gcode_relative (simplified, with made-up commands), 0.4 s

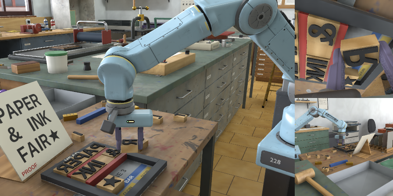R 582 -322 63, 0 1 -100, -64 77 1, 41. Base. Camera 1044 132 388, -74 -60 -30, -63 78 0

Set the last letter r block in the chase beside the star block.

G91 G1 X49.0 Y25.1 Z-6.4 A-0.4 B0.2 C-24.3 S35.0
